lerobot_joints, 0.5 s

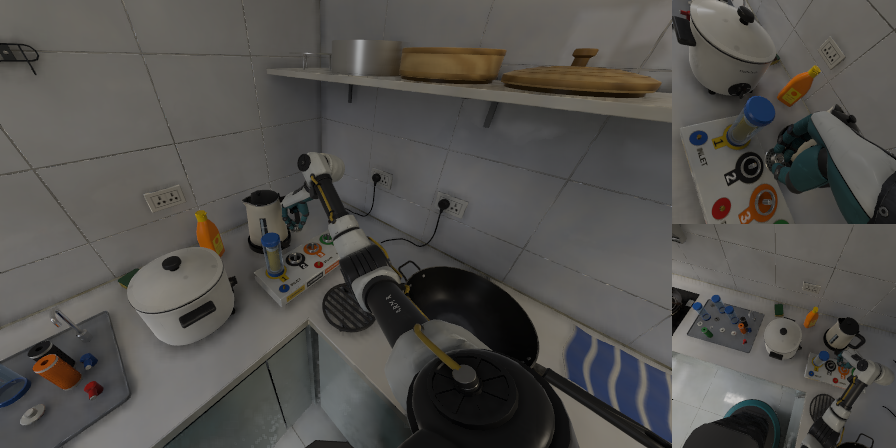R joints 56 32 66 50 -97 -42, 598 -426 1013, -1 0 -100, 80 61 0, 9, tips 15 33 124, 24 60 125, 6 56 125, -11 42 56, -22 42 51. Torso joints 347. Base. Head -45 34. Camera 73 -68 1465, 56 -59 -58, -71 -71 2
{"j1.pos": 56.0, "j2.pos": 32.5, "j3.pos": 65.9, "j4.pos": 50.4, "j5.pos": -96.9, "j6.pos": -42.3, "grip.pos": 10, "thumb_x.pos": 14.8, "thumb_y.pos": 33.3, "thumb_z.pos": 123.5, "index_x.pos": 23.6, "index_y.pos": 59.6, "index_z.pos": 125.1, "middle_x.pos": 5.8, "middle_y.pos": 56.0, "middle_z.pos": 124.7, "ring_x.pos": -10.5, "ring_y.pos": 42.4, "ring_z.pos": 56.1, "little_x.pos": -22.0, "little_y.pos": 41.7, "little_z.pos": 51.3, "t1.pos": 347.3, "forward.pos": 0.0, "left.pos": 0.0, "turn_left.pos": 0.0, "pan.pos": -45.1, "tilt.pos": 33.9}

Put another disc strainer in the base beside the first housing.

{"j1.pos": 51.7, "j2.pos": 28.5, "j3.pos": 55.6, "j4.pos": 46.7, "j5.pos": -83.4, "j6.pos": -48.0, "grip.pos": 0, "thumb_x.pos": 14.8, "thumb_y.pos": 47.2, "thumb_z.pos": 118.7, "index_x.pos": 22.4, "index_y.pos": 54.0, "index_z.pos": 123.2, "middle_x.pos": 5.5, "middle_y.pos": 47.8, "middle_z.pos": 120.8, "ring_x.pos": -10.7, "ring_y.pos": 42.6, "ring_z.pos": 55.8, "little_x.pos": -21.6, "little_y.pos": 41.7, "little_z.pos": 51.4, "t1.pos": 347.3, "forward.pos": 0.0, "left.pos": 0.0, "turn_left.pos": 0.0, "pan.pos": -45.0, "tilt.pos": 33.9}
